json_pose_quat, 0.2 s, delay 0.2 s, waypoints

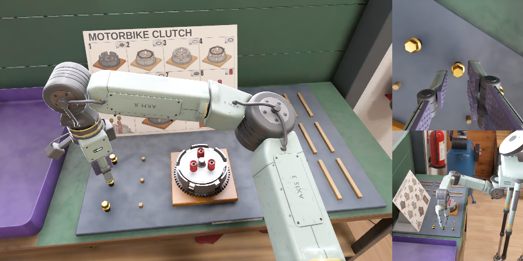R 607 363 73, 0 0 -100, 86 50 0, 24. Camera 225 178 590, 69 -7 -72, -10 -100 0
{"arm": {"position": [0.607, 0.363, 0.073], "rotation": [0.001, -0.498, -0.867, 0.001], "gripper": 0.024}}

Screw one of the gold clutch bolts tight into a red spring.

{"arm": {"position": [0.608, 0.362, 0.051], "rotation": [0.002, -0.499, -0.867, 0.000]}}
